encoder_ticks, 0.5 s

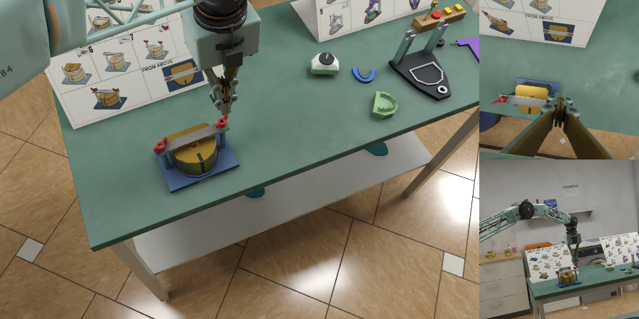R joints -31 68 42 0 70 -58, 946 560 144, -1 -1 -100, 100 0 -1, 0. Torso joints 227. Camera 756 63 832, 21 45 -87, 91 -41 1
1690,2824,2528,2046,2845,1382,0,227

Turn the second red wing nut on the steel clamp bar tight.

1719,2773,2651,2048,2769,1353,1,227
